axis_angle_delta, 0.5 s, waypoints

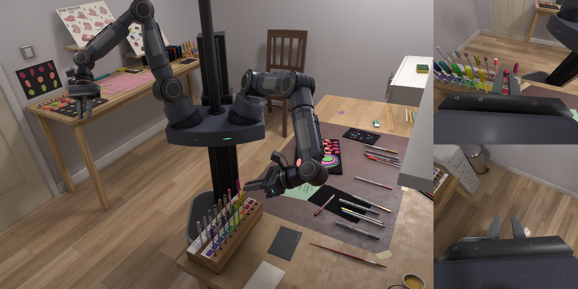R 313 -480 347, 60 2 -80, 3 -100 0, 24. L 560 151 167, -31 -84 -44, -94 35 -1, 10. Base. Camera 1366 161 820, -85 -11 -51, -7 99 -10

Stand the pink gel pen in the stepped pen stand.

right position: 0.0 -0.1 0.0
left position: -1.1 -3.0 -0.2; rotation: 0.94 -0.35 0.00 14.2; gripper: 0.0
base: -0.1 0.0 0.0
